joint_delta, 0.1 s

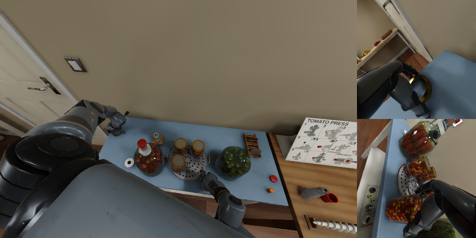R joints -3 47 -72 111 -30 -34 24, 315 -60 100, 39 -16 -91, 38 92 0, 88, tips 16 -5 124, 29 101 125, 6 99 125, -13 42 59. L joints 39 55 -112 28 -90 36 -70, 380 657 18, 1 0 -100, 21 -98 0, 90, tips 17 7 123, 28 -100 125, 6 -100 125, -13 -40 66. Torso joints 847. Base. Head 25 53. Camera 118 31 834, 55 25 -80, 42 -91 0

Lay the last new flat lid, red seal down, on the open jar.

R496523490569514453481508t501493499i500504499m500506500r500499506 L500500500500500500500501t500500500i500500500r500499500 B500500500
